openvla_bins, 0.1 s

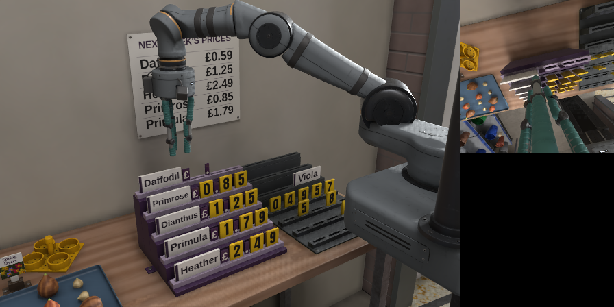R -133 -15 1052, 1 93 36, 48 -32 82, 30. Base. Camera 623, -2 -93 -36

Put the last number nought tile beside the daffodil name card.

146 126 135 128 128 128 59 128 128 128
